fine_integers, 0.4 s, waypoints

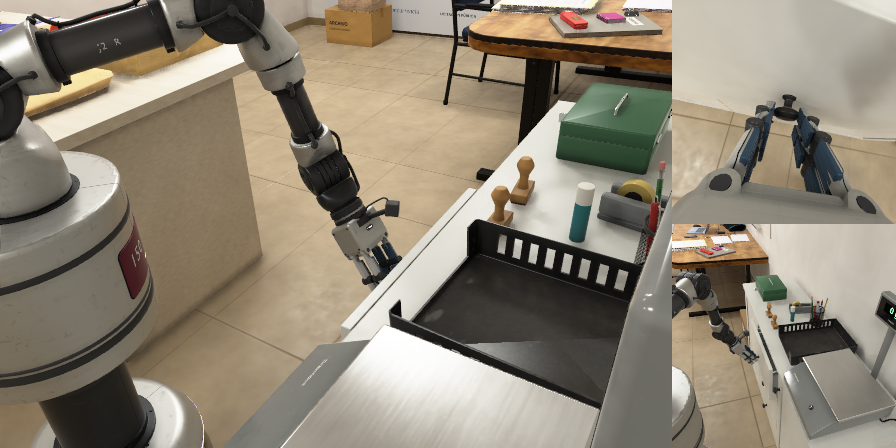R 596 -30 661, 38 -43 -82, -71 -70 5, 33. Camera 384 -825 1336, 12 84 -54, 98 -18 -7
59643,-3048,66070,25568,-10392,7784,3331

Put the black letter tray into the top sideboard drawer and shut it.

47659,8972,66064,25639,-10422,7618,2301
